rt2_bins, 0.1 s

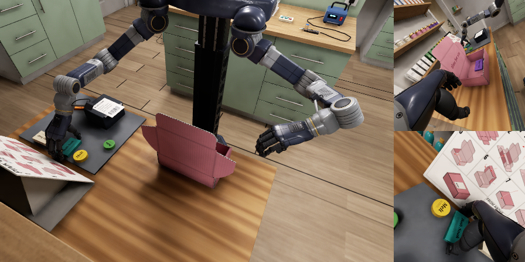R 653 -264 884, 0 0 -100, 99 11 0, 91, tips 15 -6 124, 21 100 126, 4 100 125, -13 101 122, -27 95 107. L 426 433 1022, 13 -23 -96, -46 85 -26, 58, tips 15 -10 125, 21 -83 125, 4 -84 125, -13 -84 121, -28 -86 109. Base. Camera 968 405 1609, -63 -27 -73, -43 90 4

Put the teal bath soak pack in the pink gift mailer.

0 128 128 128 128 128 128 37 128 130 128 128 126 128 128 126 128 128 126 128 128 126 128 128 128 128 128 128 128 102 128 128 128 128 128 128 128 128 128 128 128 128 128 128 128 128 128 128
